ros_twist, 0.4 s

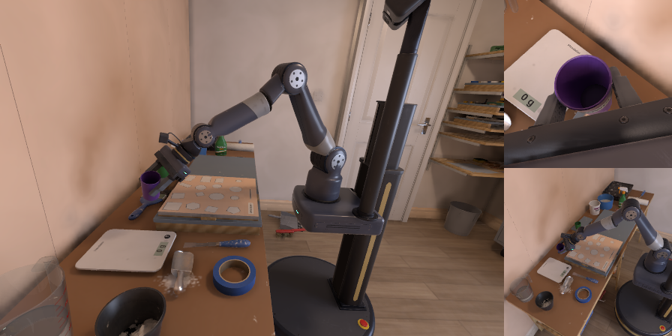R 688 257 178, 68 29 -67, 67 -61 42, 54. Base. Camera 410 901 484, -4 -94 -34, -100 2 7

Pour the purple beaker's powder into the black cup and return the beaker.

twist: {linear: {x: 0.044, y: -0.222, z: 0.041}, angular: {x: 0.15, y: 0.03, z: -0.14}}
gripper: {position: 0.049}
cmd_vel: {linear: {x: 0.000, y: 0.000}, angular: {z: 0.000}}
